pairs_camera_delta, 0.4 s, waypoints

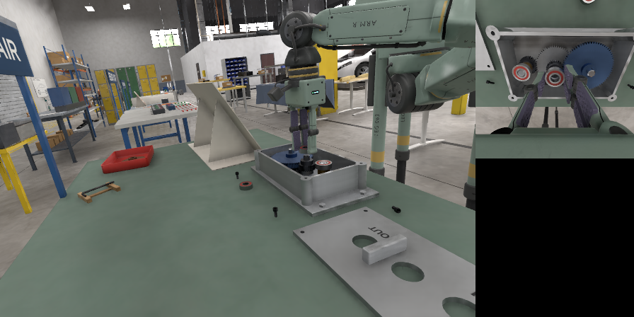R 162 -35 624, 12 94 31, -33 -26 91, 33. Base. Camera 1139, -12 -94 -30

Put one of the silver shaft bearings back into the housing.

position x=+0 y=+6 z=+2 rotation rx=-0.2 ry=+0.3 rz=-0.1 grip=-33 | base forward=+0 left=+0 turn_left=+0.0
